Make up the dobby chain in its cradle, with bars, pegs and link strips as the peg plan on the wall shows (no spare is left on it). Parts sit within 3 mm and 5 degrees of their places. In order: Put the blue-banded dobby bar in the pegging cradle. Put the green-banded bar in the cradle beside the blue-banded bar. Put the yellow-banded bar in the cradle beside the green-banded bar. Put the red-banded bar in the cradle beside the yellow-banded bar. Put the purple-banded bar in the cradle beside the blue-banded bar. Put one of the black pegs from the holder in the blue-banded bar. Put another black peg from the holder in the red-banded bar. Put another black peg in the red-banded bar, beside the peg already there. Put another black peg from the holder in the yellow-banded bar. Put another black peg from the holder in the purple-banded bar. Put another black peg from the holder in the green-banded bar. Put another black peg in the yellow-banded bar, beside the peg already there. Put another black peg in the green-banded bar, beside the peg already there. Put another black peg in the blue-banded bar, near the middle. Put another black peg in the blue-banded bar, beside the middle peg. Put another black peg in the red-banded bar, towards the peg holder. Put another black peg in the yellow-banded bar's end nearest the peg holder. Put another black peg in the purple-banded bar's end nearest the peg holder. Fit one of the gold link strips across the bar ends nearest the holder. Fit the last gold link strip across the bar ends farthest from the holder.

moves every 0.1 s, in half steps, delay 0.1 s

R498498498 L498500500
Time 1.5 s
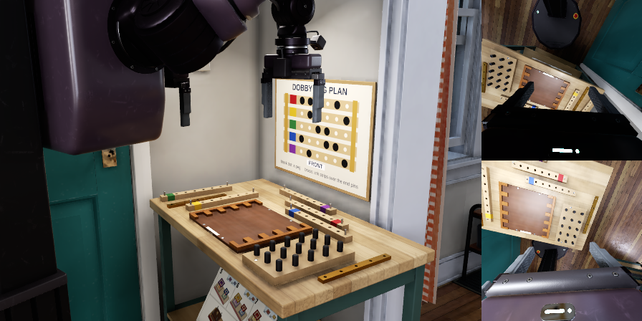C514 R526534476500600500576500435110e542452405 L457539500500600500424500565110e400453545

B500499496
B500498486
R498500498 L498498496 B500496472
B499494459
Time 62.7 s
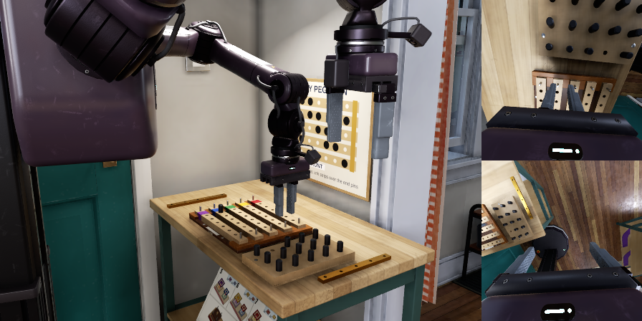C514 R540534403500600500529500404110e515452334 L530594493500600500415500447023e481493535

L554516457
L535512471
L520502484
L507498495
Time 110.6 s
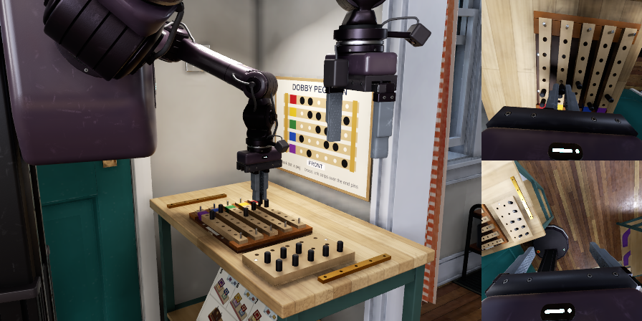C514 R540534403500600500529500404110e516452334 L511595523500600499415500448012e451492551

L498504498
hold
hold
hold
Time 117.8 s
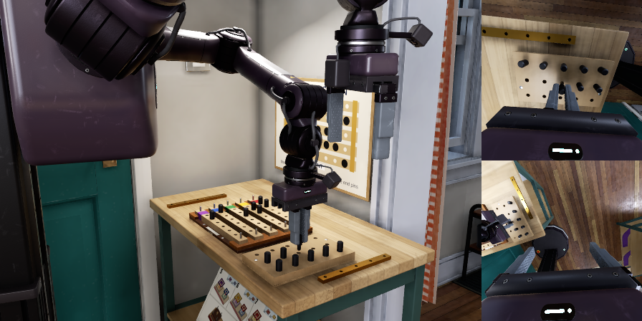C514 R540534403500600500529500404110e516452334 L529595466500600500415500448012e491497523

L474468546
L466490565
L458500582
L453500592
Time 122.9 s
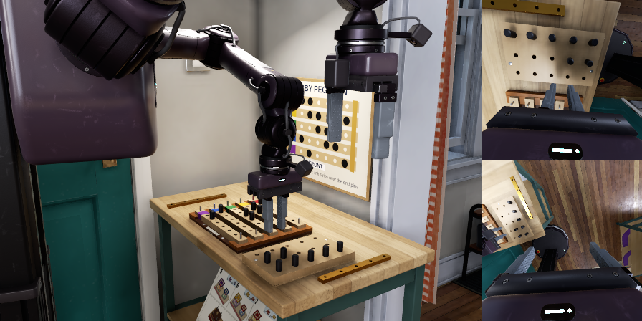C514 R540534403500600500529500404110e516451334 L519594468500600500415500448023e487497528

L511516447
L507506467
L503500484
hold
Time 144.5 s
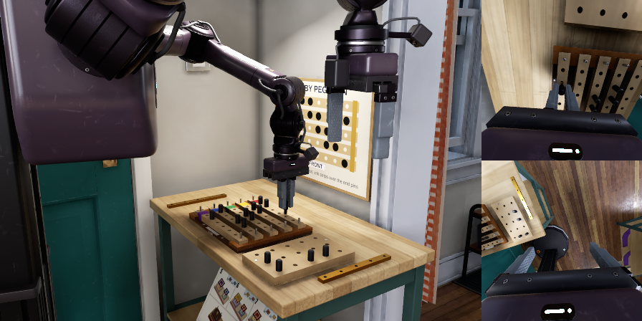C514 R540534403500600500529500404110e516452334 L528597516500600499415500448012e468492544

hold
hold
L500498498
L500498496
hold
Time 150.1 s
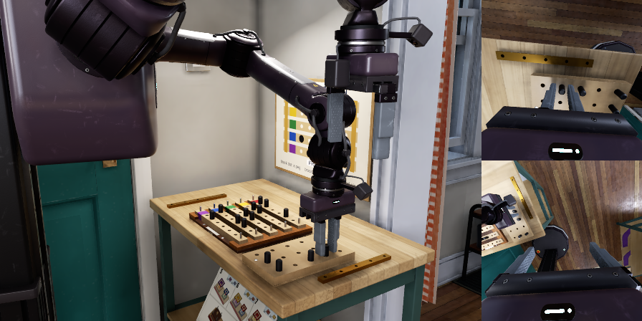C514 R541534403500600500529500404110e516452334 L543602462500600499415500448023e498500511

L496498502500500500483
hold
hold
hold
hold
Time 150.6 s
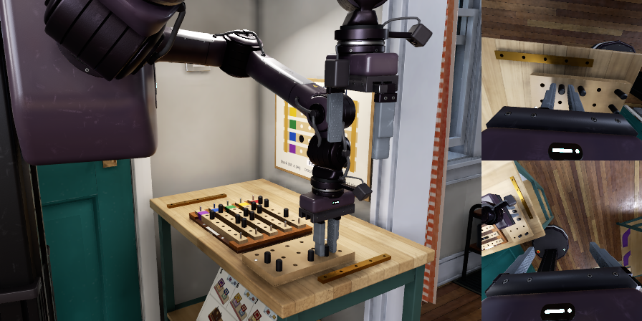C514 R540534403500600500529500404110e516452334 L543602462500600500415500448012e498500511

hold
hold
hold
L498480500
L498458502
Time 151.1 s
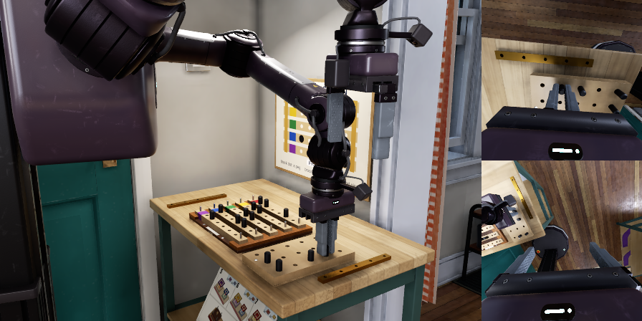C514 R540534403500600500529500404110e516452334 L543601462500600499415500448012e498499511

L493446511
L486446523
L478466540
L471488558
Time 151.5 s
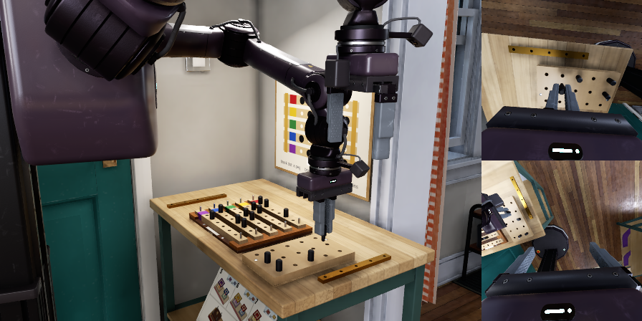C514 R540534403500600500529500404110e516452334 L541591466500600500415500448012e495494518

L463498575
L458498584
L455500590
L453500590
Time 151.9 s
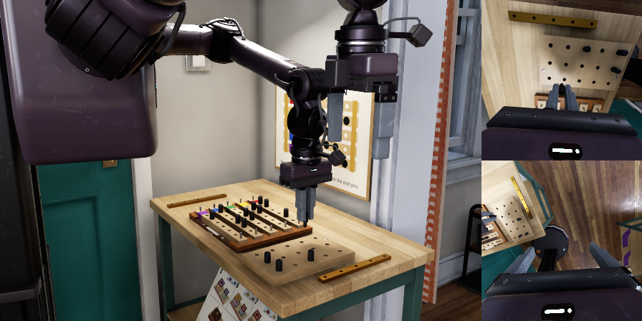C514 R540534403500600500529500404110e516452334 L532591485500600499415500448012e483492532

L456498582
L463500575
L470508559e461492527
L478516542e476498516
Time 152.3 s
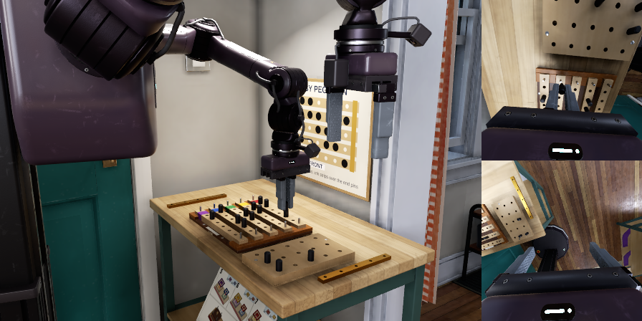C514 R540534403500600500529500404110e516452334 L524591501500600499415500448012e471491542

L488524521
L493528509
L498518502
hold
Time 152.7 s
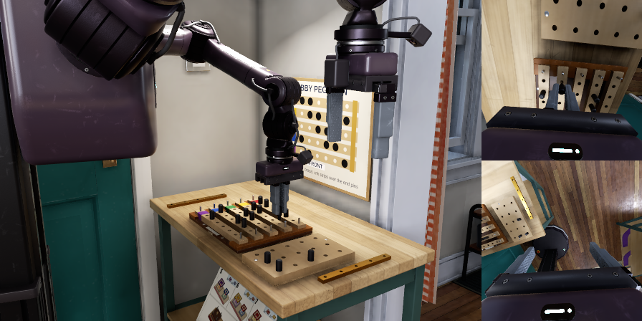C514 R540534403500600500529500404110e516452334 L523597504500600499415500448012e469493543

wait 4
L498498498
hold
hold
hold
L498504500
L498508500
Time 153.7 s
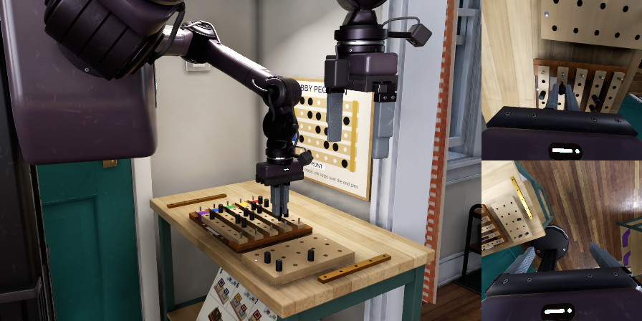C514 R540534403500600500529500404110e516452334 L523597504500600499415500448012e470493543

L498512500
L498514498
L498516498
L498516500
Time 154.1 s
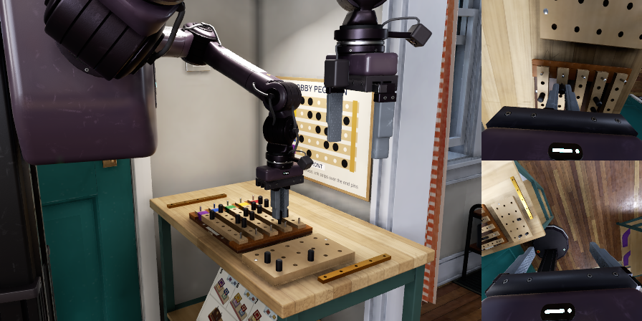C514 R540534403500600500529500404110e516452334 L523600504500600499415500448012e471494543

L498510500
L498502500
hold
hold
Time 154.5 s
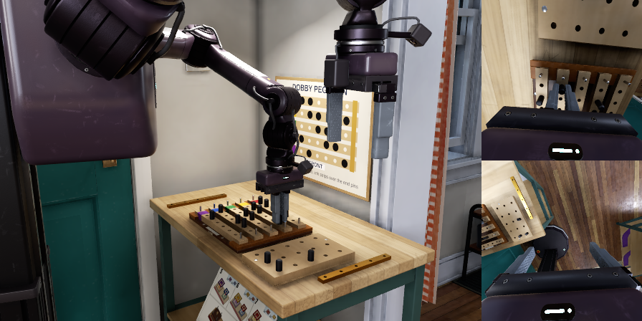C514 R540534403500600500529500404110e516452334 L523601504500600499415500448012e471495542

L498500500500500500511
hold
hold
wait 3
L498486498
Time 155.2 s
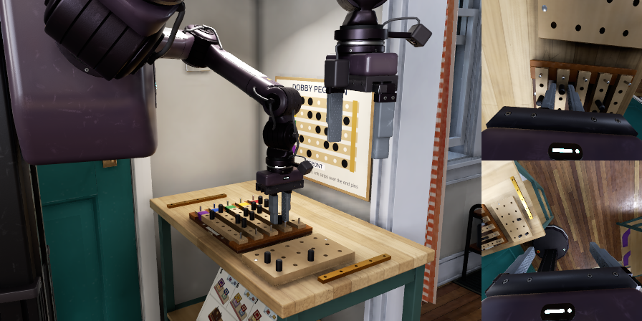C514 R540534403500600500529500404110e516452334 L523602504500600499415500448023e471495542

L496464498
L495458489
L492466473
L489480451
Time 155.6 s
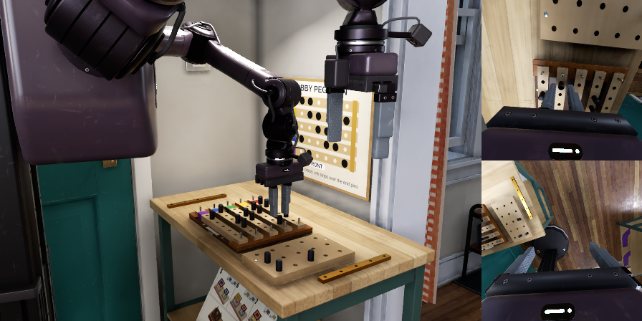C514 R540534403500600500529500404110e516452334 L522595502500600499415500448023e470492543

L485492426
L479498408
L477500397
L476500395e557510451
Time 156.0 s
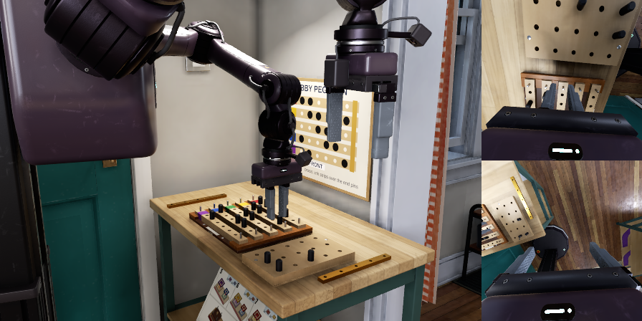C514 R540534403500600500529500404110e516452334 L519593485500600500415500448023e479494537

L474498395e560508441
L477504403
L480514414
L484514434
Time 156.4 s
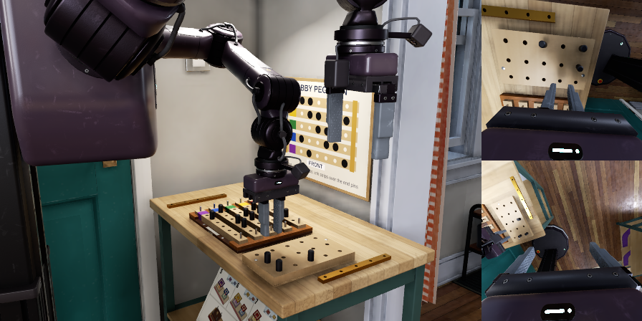C514 R540534403500600500529500404110e516452334 L514595463500600500415500448023e491497524

L490506461
L492500481
hold
L498500500
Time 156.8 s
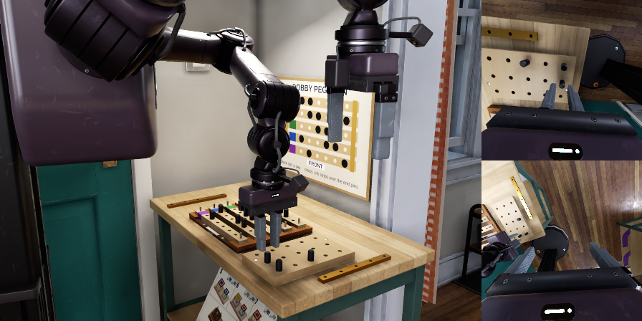C514 R540534403500600500529500404110e516452334 L512596454500600500415500448023e493499520

hold
hold
hold
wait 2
L496500504
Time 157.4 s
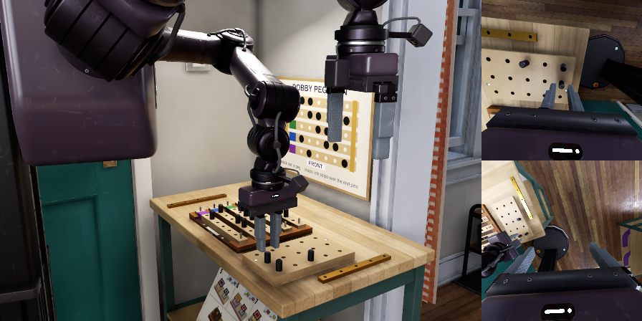C514 R540534403500600500529500404110e516452334 L513596454500600500415500448023e493499520

hold
hold
L498498500
L498500500
L498514500
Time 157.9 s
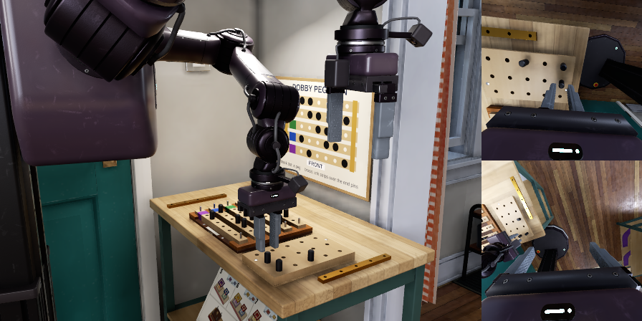C514 R540534403500600500529500404110e516452334 L512596455500600499415500448023e493499520

L498528502
L498528502
L498520500
L498510500
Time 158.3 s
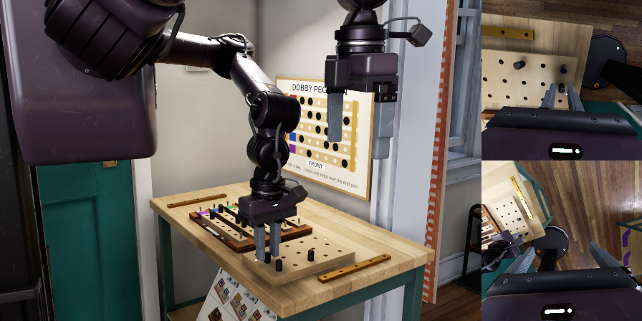C514 R540534403500600500529500404110e516452334 L512602455500600500415500448023e493502519

hold
hold
L498498502500500498484
hold
hold
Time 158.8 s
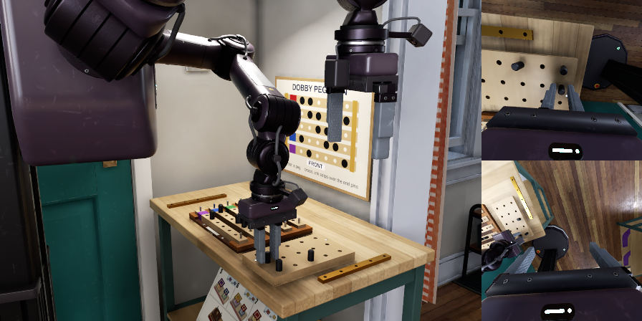C514 R540534403500600500529500404110e516452334 L512602455501600500415500448023e493502519

hold
hold
hold
hold
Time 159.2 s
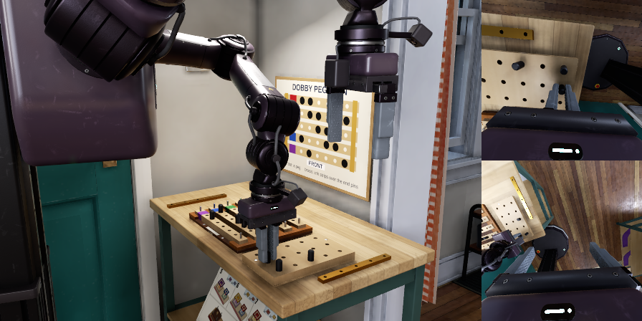C514 R540534403500600500529500404110e516452334 L512602455501600500415500448012e493502519

hold
L498480500
L496458502
L493446511
L488446523e490454517
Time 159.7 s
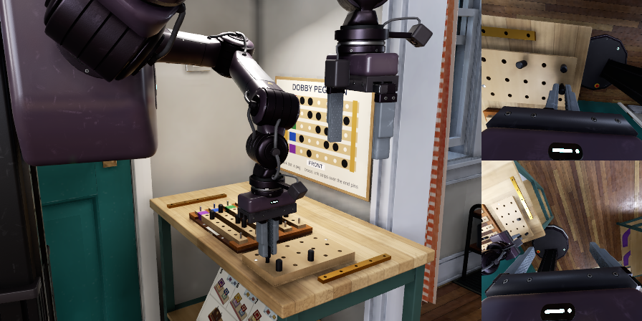C514 R540534403500600500529500404110e516452334 L512596455501600500415501448012e493498521

L478466542e481450530
L469488557e465470547
L459498574
L456500586
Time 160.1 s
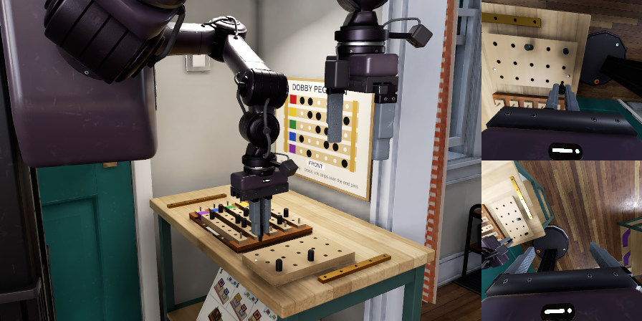C514 R541534403500600500529500404110e516451334 L507590465501600500415501448012e484491532

L454502586
L459500576
L468506559
L476516542
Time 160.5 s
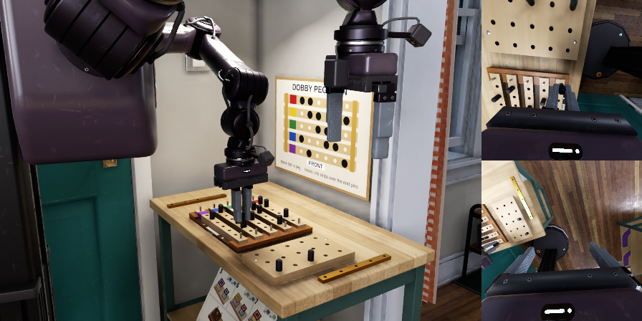C514 R540534403500600500529500404110e516452334 L498591483501600499415500448012e467490545

L488524523
L495528510
L498518504
hold
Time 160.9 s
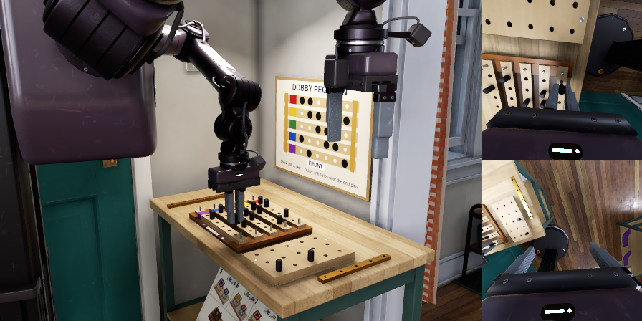C514 R540534403500600500529500404110e516452334 L495596488500600500415500448012e464493546

hold
hold
hold
L500498498
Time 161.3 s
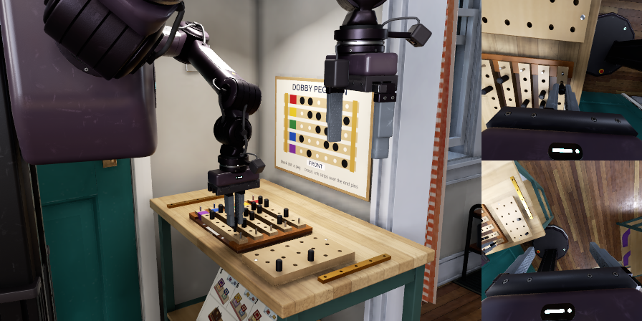C514 R540534403500600500529500404110e516451334 L495596488501600500415500448012e464493546

L500498496
hold
hold
hold
L498504500
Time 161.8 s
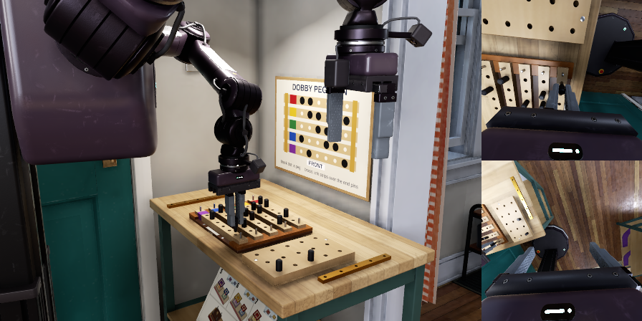C514 R540534403500600500529500404110e516451334 L496596488501600500415500448012e465493546

L498510500
L498512500
L498514500
L498516500
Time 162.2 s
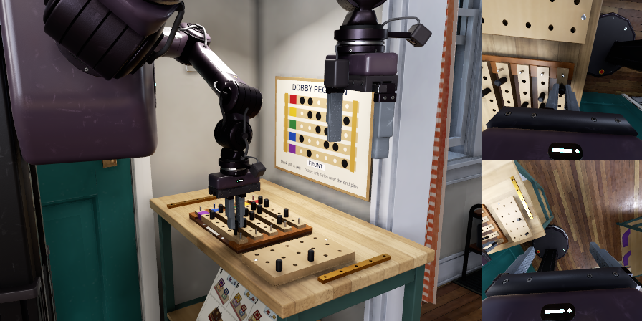C514 R540534403500600500529500404110e516451334 L496599488501600500415500448012e465494546

L498516500
L498510500
hold
hold
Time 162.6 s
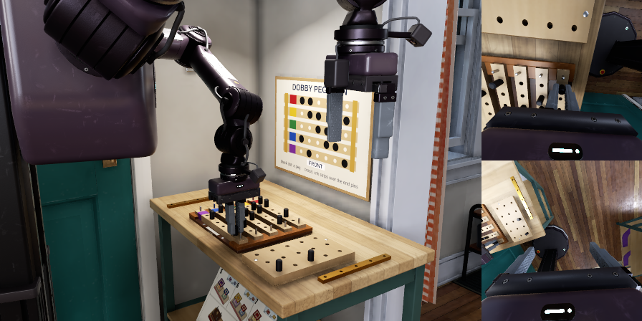C514 R540534403500600500529500404110e516451334 L496601488501600500415500448012e466495545

L498500500500500500511
hold
hold
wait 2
L498500498
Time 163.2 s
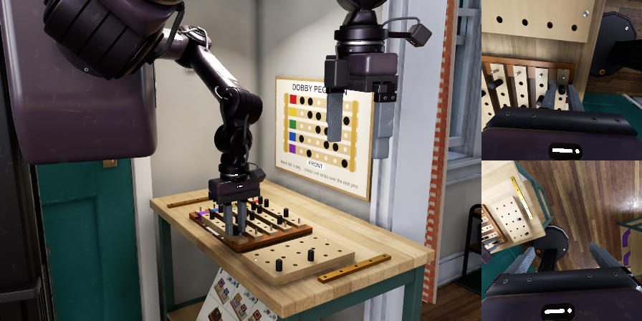C514 R540534403500600500529500404110e516452334 L496602488501600500415500448023e466495545

L498488498
L498466500
L504456496500494500506
L517464490502486500500
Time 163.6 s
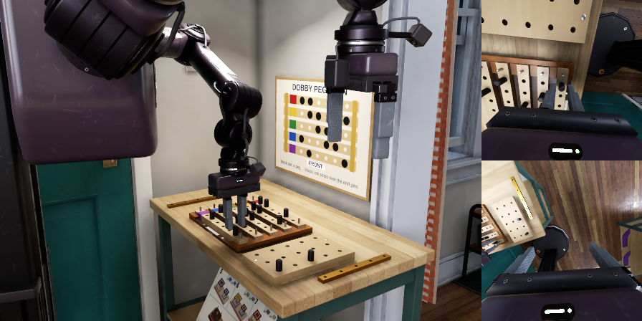C514 R540534403500600500529500404110e516451334 L496596487501600500416500446023e465493546

L536478479502474500500
L557490469500460500500
L572498461500448500500
L585500454500438500500
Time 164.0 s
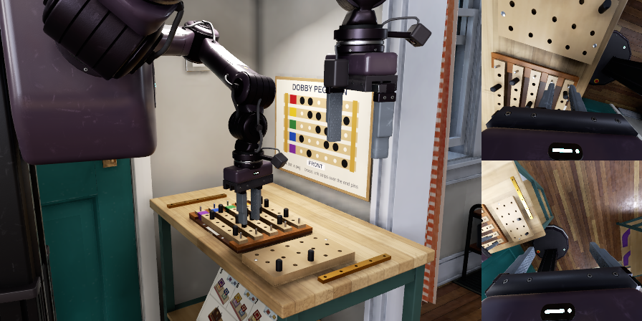C514 R540534403500600500529500404110e516451334 L508593481501600500435501424029e475493539

L589498450500432500500
L591498448500430498500
L591498448500430498500
L591498450498432500500
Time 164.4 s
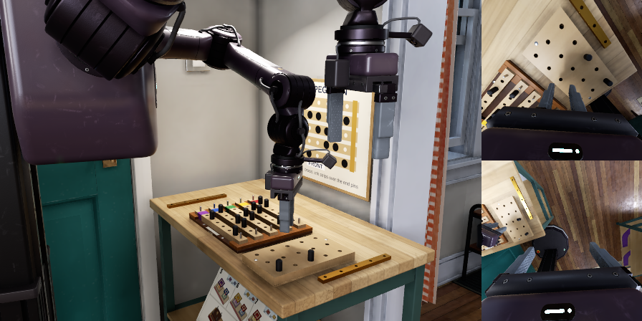C514 R540534403500600500529500404110e516451334 L529593470500600501483501402029e489497526

L591498452498432500500e554502421
L591498450500432498500e555482407
L584498456500438498500e545484410
L570502462500448498500
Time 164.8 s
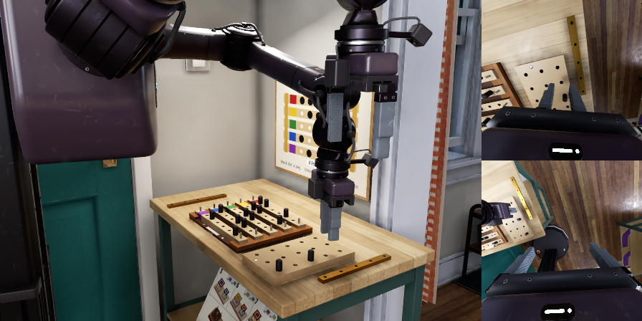C514 R541534403500600500529500404110e516451334 L550593459499600500533500406029e500496507

L551510475500462498500
L530520485500476498500
L513522495500488498500
L502510500500496498500
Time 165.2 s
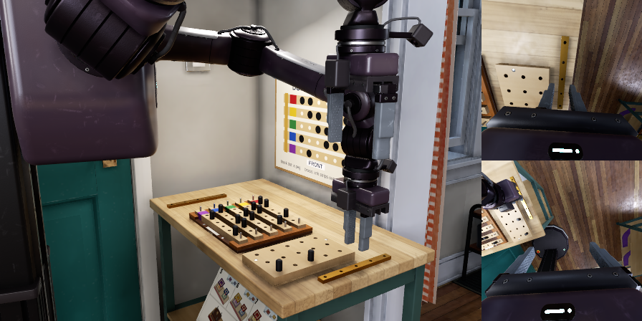C514 R540534403500600500529500404110e516451334 L558597455500600500552500415029e503500497

hold
hold
hold
hold
hold
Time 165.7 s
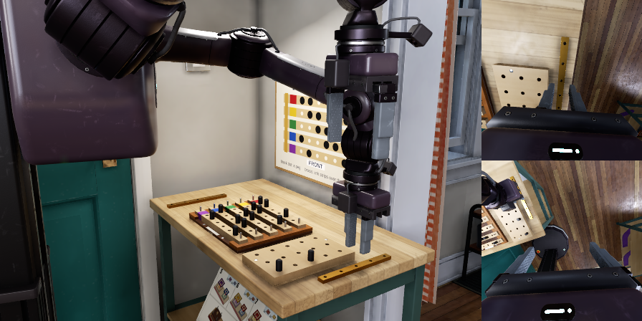C514 R540534403500600500529500404110e516451334 L558597455500600500552500415029e503500497

L496498504
hold
hold
hold
L498528502
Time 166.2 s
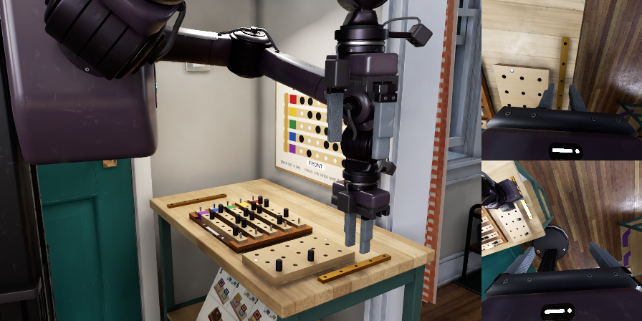C514 R540534403500600500529500404110e516451334 L558597455500600500552500415029e503500497

L498552502
L498550502
L498534502
L496516502
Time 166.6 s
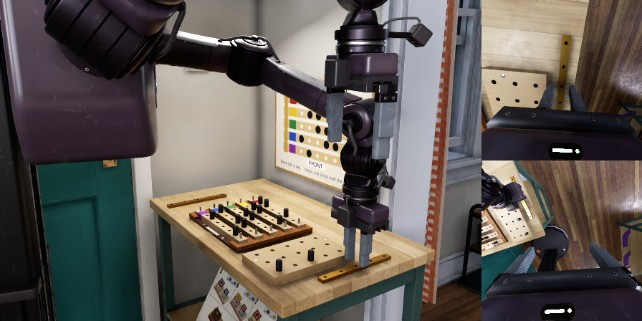C514 R541534403500600500529500404110e516451334 L558607456500600500552500415029e503506494

hold
L498498502
L498498502500500500479
hold
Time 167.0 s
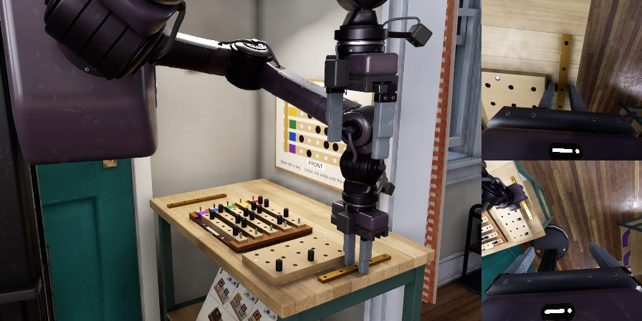C514 R540534403500600500529500404110e516451334 L558608456500600500552500415029e503506494

hold
hold
hold
hold
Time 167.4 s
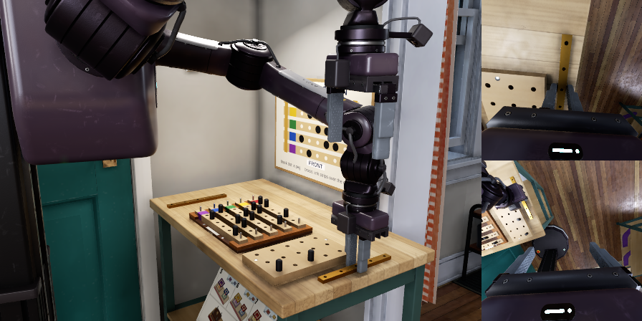C514 R540534403500600500529500404110e516451334 L558608456500600500552500415016e503506494

hold
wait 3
L498478502
L496456502
L489438507
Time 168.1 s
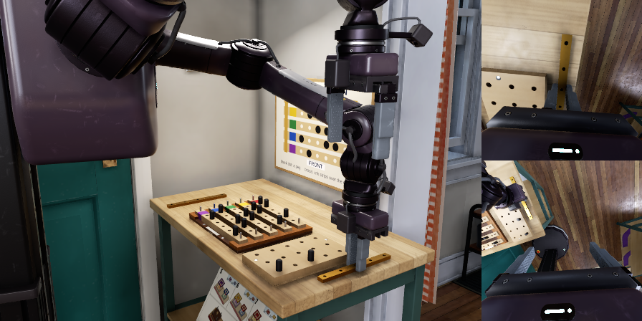C514 R541534403500600500529500404110e516451334 L558605456500600500552500415015e503504496

L480432516
L469448529
L454472542
L441488555
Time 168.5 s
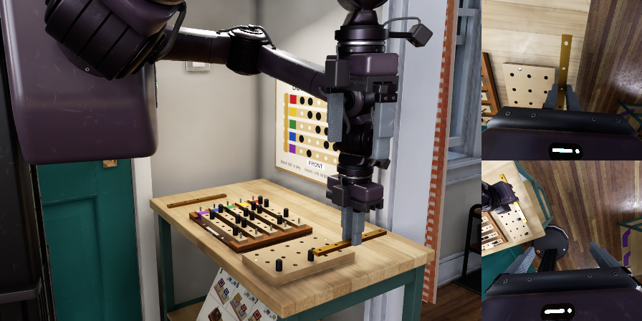C514 R540534403500600500529500404110e516451334 L553594460500600500552500415015e500498508

L432496566
L425498569e455490578
L423498567e449488574
L423498567e445492569
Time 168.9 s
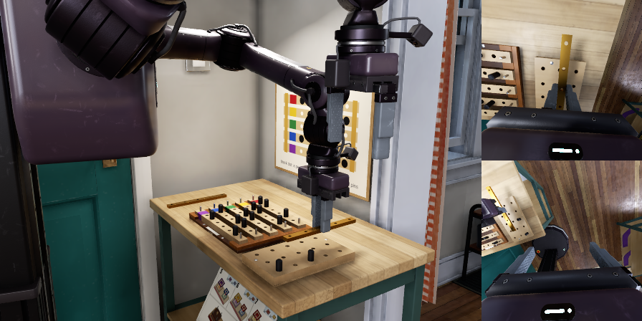C514 R540534403500600500529500404110e516451334 L538593474501600500552500415015e489495526

L425500567
L432498562500502500500
L441498555
L454502542
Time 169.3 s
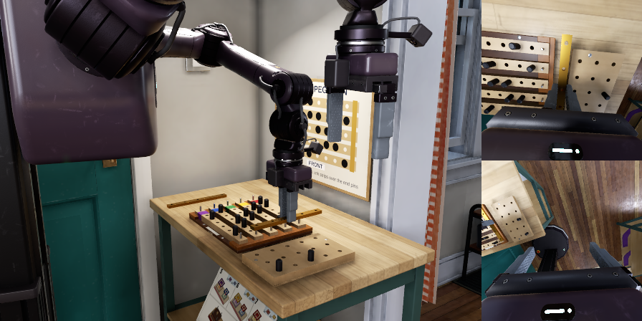C514 R540534403500600500529500404110e516451334 L522593488501600500552500414015e475494540

L467504527
L483514512
L494522503
L498514500
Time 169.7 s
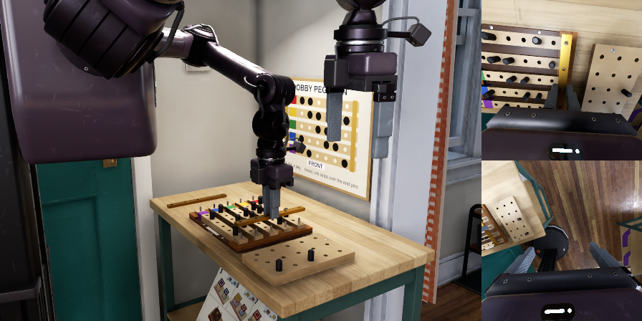C514 R540534403500600500529500404110e516451334 L516596494500600500551500414015e471496542

hold
hold
hold
hold
